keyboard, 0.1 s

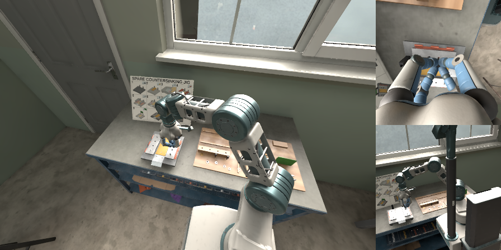R -81 622 429, 1 100 0, -81 1 -59, 6, tips 0 -12 157, 13 0 157, 0 13 157, -13 0 157. Base. Camera 728, 0 74 67, 100 0 0

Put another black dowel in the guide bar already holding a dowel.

> a1 s1 x6
